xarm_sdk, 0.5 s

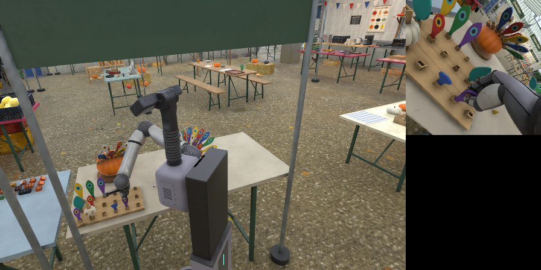R 406 -9 91, 0 0 -100, 71 -71 0, 0, tips 13 30 103, 20 43 104, 5 42 105, -9 34 53. Base. Camera -431 710 936, 39 -81 -43, -91 -41 -5
arm.set_servo_cartesian([406.3, -9.1, 90.9, -179.7, 0.1, 44.9])
arm.set_gripper_position(0)
arm.move_thumb(13.1, 30.5, 103.5)
arm.move_index(20.0, 42.7, 104.3)
arm.move_middle(5.1, 41.9, 104.6)
arm.move_ring(-8.7, 33.9, 53.1)
base.move(0.0, 0.0, 0.0)

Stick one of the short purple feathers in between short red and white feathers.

arm.set_servo_cartesian([412.8, -16.1, 163.4, -180.2, 0.0, 44.9])
arm.set_gripper_position(4)
arm.move_thumb(17.0, 60.8, 87.8)
arm.move_index(16.2, 29.0, 97.3)
arm.move_middle(3.5, 26.7, 94.6)
arm.move_ring(-8.8, 33.9, 50.1)
base.move(0.0, 0.2, 0.0)
